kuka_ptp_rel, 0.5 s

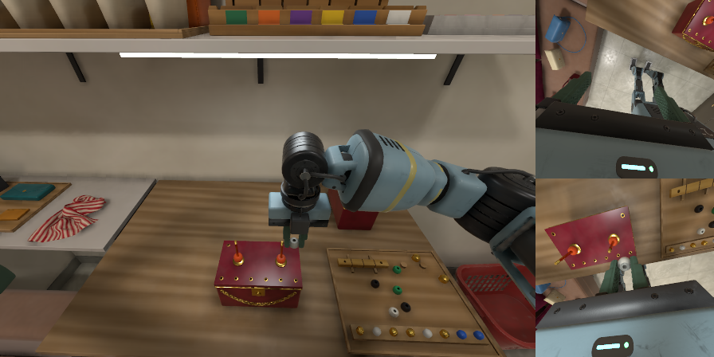R joints 100 30 -79 109 -94 99 -93, 431 -102 1020, 0 0 -100, -15 -99 0, 20. L joints 133 69 -75 130 -56 112 -111, 289 301 1205, 0 0 -100, 0 -100 0, 110. Torso joints 474. Base. Head -7 37. Camera 153 -10 1409, 79 -10 -60, -12 -99 0

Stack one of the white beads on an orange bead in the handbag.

R: PTP_REL {A1 2.21, A2 -17.53, A3 -1.22, A4 -18.11, A5 -1.40, A6 -0.28, A7 -0.48}
R: GRIP(0.0)
L: PTP_REL {A1 0.02, A2 -0.06, A3 0.00, A4 0.01, A5 0.03, A6 -0.01, A7 0.07}
